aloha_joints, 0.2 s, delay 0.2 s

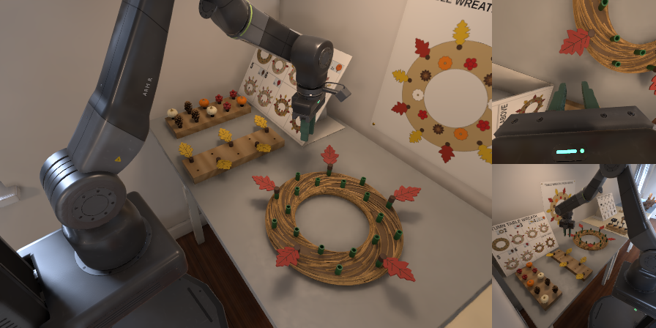R joints 0 44 77 -4 57 74, 626 -85 112, 2 -4 -100, -95 -31 0, 28. Torso joints 425. Base. Camera 71 -503 618, 46 58 -67, 77 -64 -3
[-0.006, 0.769, 1.352, -0.068, 0.990, 1.299, 0.25, 0.425, 0.000, 0.000, 0.000]

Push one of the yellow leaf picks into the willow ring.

[-0.189, 0.774, 1.352, -0.082, 1.015, 1.765, 0.25, 0.425, 0.000, 0.000, 0.000]
